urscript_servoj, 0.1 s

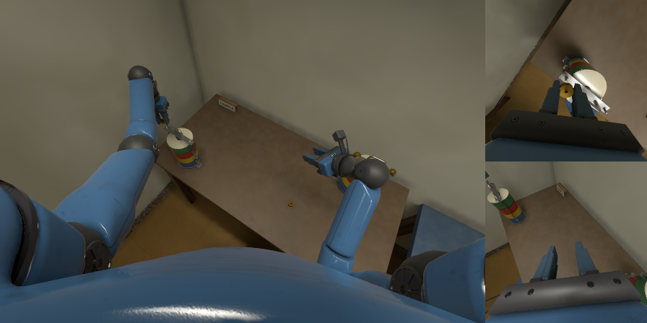R joints 17 -6 134 34 -92 137, 481 -208 1108, 64 39 -66, 59 -81 9, 36. L joints 18 49 48 0 -97 163, 668 404 1021, 0 0 -100, 1 -100 0, 26. Torso joints 788. Base. Camera 97 5 1697, 50 4 -87, 7 -100 0
servoj([0.3016, -0.1038, 2.3466, 0.6005, -1.5975, 2.3933]) # right
rq_move(157) # right
servoj([0.3105, 0.8589, 0.8325, 0.0028, -1.6957, 2.8445]) # left
rq_move(184) # left
set_torso([0.788])
set_base([0.000, 0.000, 0.0000])

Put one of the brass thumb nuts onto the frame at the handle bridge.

servoj([0.3100, 0.8636, 0.8067, 0.0029, -1.6734, 2.8453]) # left
rq_move(255) # left
set_base([0.000, 0.000, 0.0004])
